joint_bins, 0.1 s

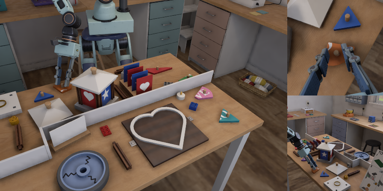R joints 79 55 61 126 62 -41 94, 500 -261 40, 47 -28 -84, -49 -87 2, 33. Torso joints 330. Base. Camera 1454 -147 674, -75 22 -62, 25 97 4

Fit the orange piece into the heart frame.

128 128 128 128 128 128 128 61 128 128 128 128
